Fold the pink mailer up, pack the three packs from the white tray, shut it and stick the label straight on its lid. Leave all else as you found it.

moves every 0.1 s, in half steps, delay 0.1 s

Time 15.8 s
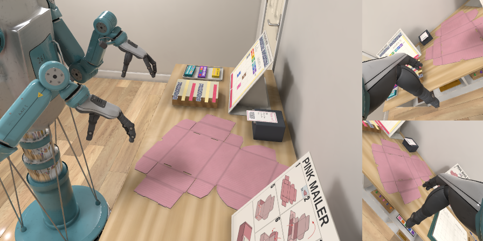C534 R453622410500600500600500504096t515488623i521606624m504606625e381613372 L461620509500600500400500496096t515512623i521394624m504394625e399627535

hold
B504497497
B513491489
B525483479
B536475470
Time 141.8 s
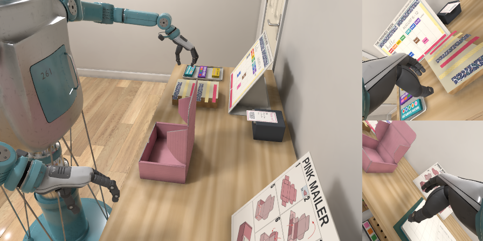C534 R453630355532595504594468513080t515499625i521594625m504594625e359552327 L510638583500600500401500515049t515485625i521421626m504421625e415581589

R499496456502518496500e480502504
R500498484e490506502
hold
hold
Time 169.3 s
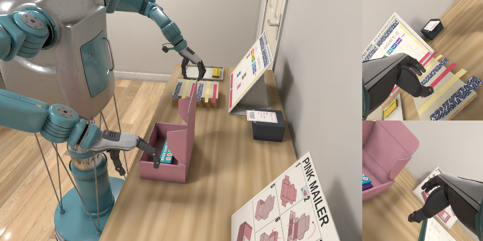C534 R475629387535594501594465502080t515499625i521594625m504594625e378552368 L519643557499600500404500526047t515484624i521422625m504422625e456576623

L553506599
L551508599500498500500
L551508601500496500500
L551508601
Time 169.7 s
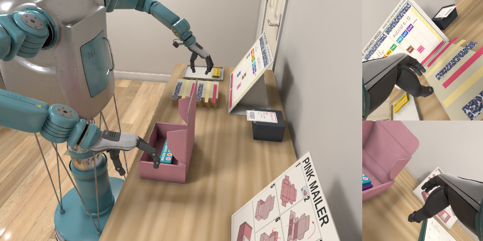C534 R475629387535594501594465502080t515499625i521594625m504594625e378552368 L530644578500600500403500524047t515484624i521422625m504422625e452572626

L553508599500496500500
L551508599
L551508599500498498500e516498492
L551508599502496498500
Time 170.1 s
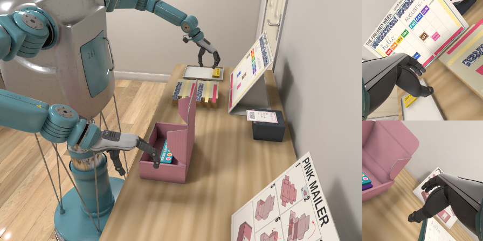C534 R475629387534594501594466502080t515499625i521594625m504594625e378552368 L541646599500600499403500522047t515484624i521422625m504422625e453572625

L553506599
L549512597500498500500
L549516595500498500500
L537530574502498500500
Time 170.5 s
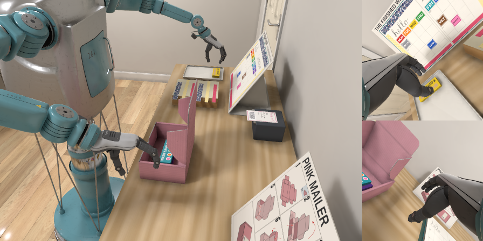C534 R475629387534594501594466502080t515499625i521594625m504594625e378552368 L551648619500600499402500520047t515484624i521422625m504422625e461577619

L519554540
L508556516
L502534506
hold
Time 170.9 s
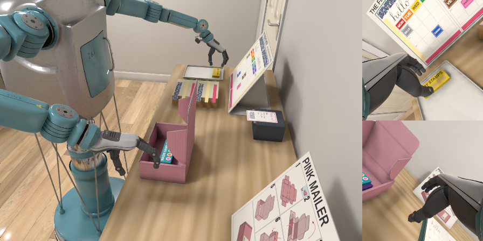C534 R475629387534594501594466502080t515499625i521594625m504594625e378552368 L554657625500600500402500520047t515484624i521422625m504422625e468584611

hold
hold
L500520500500496500500
L500540500500492500500
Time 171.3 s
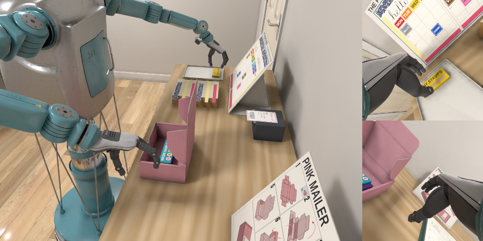C534 R475629387534594501594465502080t515499625i521594625m504594625e378552368 L554659625500600500402500519047t515484624i521422625m504422625e468585610

L500550498500492500500
L500544500500494500500
L500528500500496500500
hold
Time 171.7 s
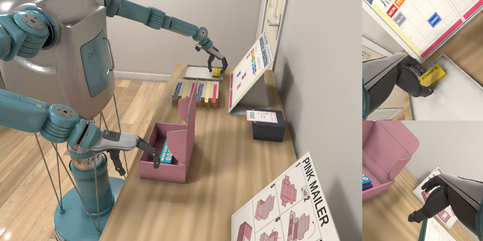C534 R475629387534594501594466502080t515499625i521594625m504594625e378552368 L554667625500600500401500514047t515484624i521422625m504423625e472590603

L500502500
hold
Lm500499500
Lt500495500i500505500m500504500
hold
Lt500495500i500505500m500504500
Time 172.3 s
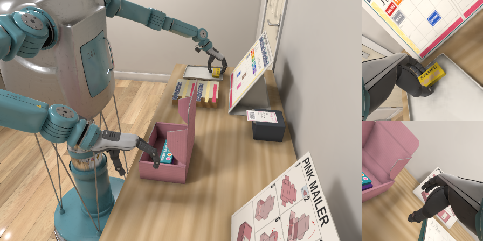C534 R475629387534594501594466502080t515499625i521594625m504594625e378552368 L554668625500600500401500514043t515482624i521424625m504425625e472591603

Lt500496500i500505500m500504500
Lt500501500i500505500m500499500
Lt500496499i500503499m500501500
Lt501488497i500506498m500502499
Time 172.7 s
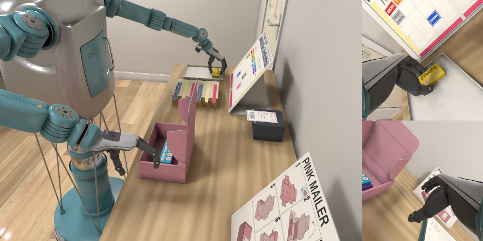C534 R475629387534594501594465502080t515499625i521594625m504594625e378552368 L554668625500600500401500514038t515481624i521429626m504427625e472591603

Lt501480495i499510497m500506498
Lt501481496i499511498
Lt501482496i499512497m500506498
L502484500i500513497
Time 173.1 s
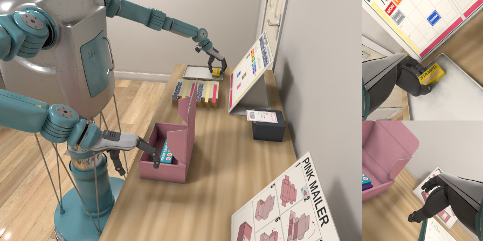C534 R475629387534594501594466502080t515499625i521594625m504594625e378552368 L554668625500600500401500514035t515478624i521428625m504428625e472591603

L502458500m500506499
L500434500
L496422498
L490420484e465438556
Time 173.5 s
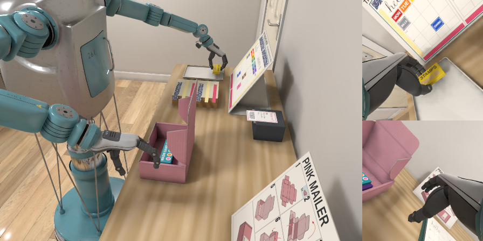C534 R475629387535594501594465502080t515499625i521594625m504594625e378552368 L554658625500600500401500514035t515478624i522429625m504428625e466583613

L480426462500502500500
L467446438
L455468415498504500500
L449486401498504500500
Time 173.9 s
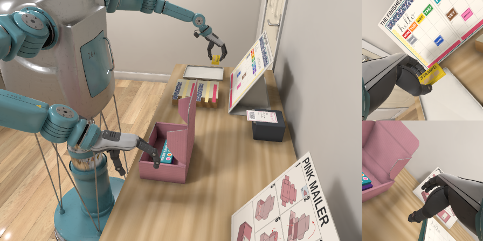C534 R475629387535594501594465502080t515499625i521594625m504594625e378552368 L549644615500600501401500515035t515478624i522429625m504428625e457572623

L449492397498504500500
L449494397498504502500
L449496399498506502500
L449496399
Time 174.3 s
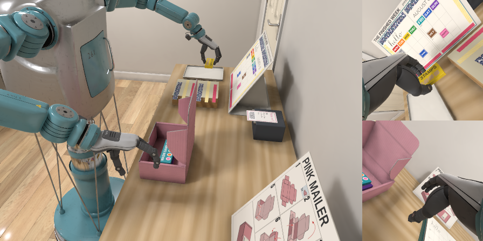C534 R475629387535594501594465502080t515499625i521594625m504594625e378552368 L538643594500600500402500518035t515478624i522429625m504428625e452570626

L449496399500504500500
L449494399500504500500
L449494399498504502500e516506490
L447496401498504502500e524508484
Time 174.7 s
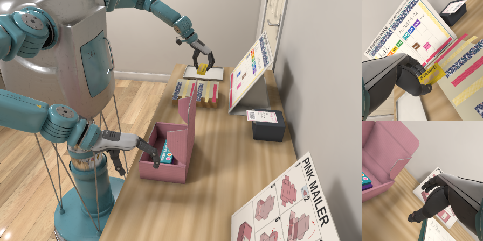C534 R475629387534594501594466502080t515499625i521594625m504594625e378552368 L528642573501600501402500521035t515478624i522429625m504428625e453571625

L449494401500506500500
L449494399500506500500
L449494399
L449496401500504502500
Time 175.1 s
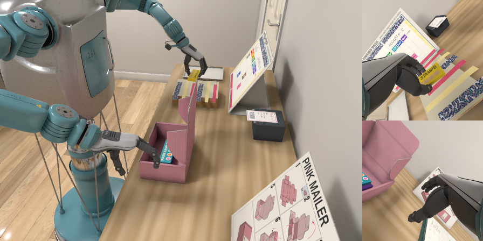C534 R475629387534594501594466502080t515499625i521594625m504594625e378552368 L517640552501600500403500524035t515478624i522429625m504428625e460576620

L449496401500506502500
L449496401e553530443
L449494401500504500500e555532433
L449494399500506500500e553536425
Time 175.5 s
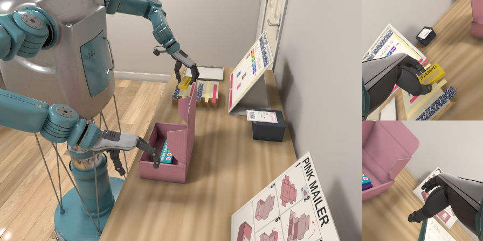C534 R475629387534594501594466502080t515499625i521594625m504594625e378552368 L506639531500600500404500527035t515478624i522429625m504428625e471583608

L449496399e551536413
L449494401500504500500e547534405
L447494401500506500500e539534396
L449496399e531532390
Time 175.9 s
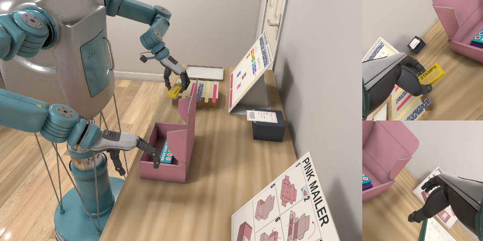C534 R475629387534594501594466502080t515499625i521594625m504594625e378552368 L495638510500600500405500530035t515478624i522429625m504428625e481590588

L453496397e523528384
L459498397500498500500e516524378
L465500396500496500500e506522378
L471502394500494500500e494518378
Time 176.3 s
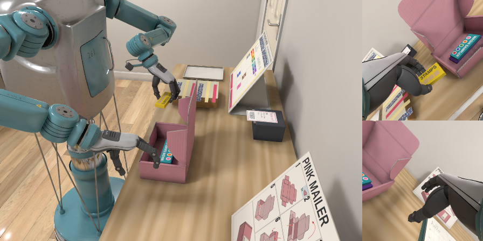C534 R475629387534594501594466502080t515499625i521594625m504594625e378552368 L486638488500600500405500530035t515478624i522429625m504428625e484596562

L475502390498490500500e484512378
L481504390498486500500e476506380
L483504390500486500500t503482496m500507498e467500384
L497510396498488500500e465496398
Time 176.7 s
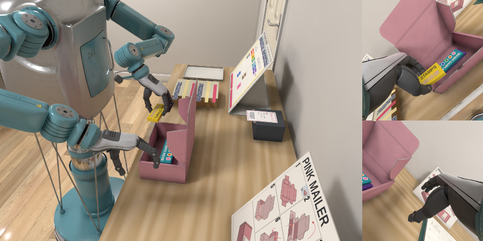C534 R475629387534594501594466502080t515499625i521594625m504594625e378552368 L481639465500600500403499522035t515478624i522429625m504428625e480597537

L519520408498490498500e467492420
L545534429
L563546453
L558558477498500500500
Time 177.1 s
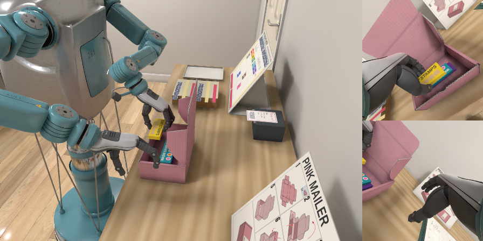C534 R475629387534594501594466502080t515499625i521594625m504594625e378552368 L486644447500600501401500516035t517478624i522429625m504428625e474596523

L534566492
L512564500t500482496
L504552502
L502532502
